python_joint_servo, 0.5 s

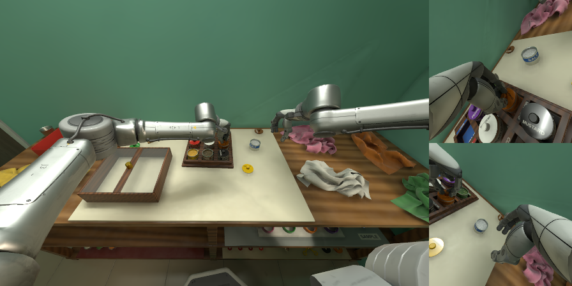R joints 98 94 -112 131 53 -47 75, 582 -370 174, 0 0 -100, 100 0 0, 49, tips 13 18 134, 26 84 135, 7 84 135, -11 43 71. L joints 83 24 -85 89 53 -49 54, 685 -147 85, 3 -3 -100, -73 68 -5, 7, tips 17 -39 133, 26 -64 136, 7 -60 135, -11 -46 60. Torso joints 659. Base. Camera 139 -16 565, 74 -12 -67, -16 -99 0
right.servo_j([1.706, 1.642, -1.948, 2.287, 0.921, -0.814, 1.304])
right.gripper.move(0.049)
right.move_thumb(0.013, 0.018, 0.134)
right.move_index(0.026, 0.084, 0.135)
right.move_middle(0.007, 0.084, 0.135)
right.move_ring(-0.011, 0.043, 0.071)
left.servo_j([1.447, 0.421, -1.478, 1.561, 0.931, -0.853, 0.937])
left.gripper.move(0.007)
left.move_thumb(0.017, -0.039, 0.133)
left.move_index(0.026, -0.064, 0.136)
left.move_middle(0.007, -0.060, 0.135)
left.move_ring(-0.011, -0.046, 0.060)
torso.move(0.659)
base.move(0.000, 0.000, 0.000)

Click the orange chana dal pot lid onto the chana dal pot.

right.servo_j([1.692, 1.692, -1.950, 2.257, 0.955, -0.774, 1.215])
right.move_index(0.025, 0.084, 0.135)
right.move_ring(-0.011, 0.044, 0.071)
left.servo_j([1.496, 0.417, -1.461, 1.680, 0.887, -0.970, 1.093])
left.gripper.move(0.029)
left.move_thumb(0.014, -0.026, 0.133)
left.move_index(0.026, -0.075, 0.135)
left.move_middle(0.007, -0.074, 0.135)
left.move_ring(-0.011, -0.043, 0.066)
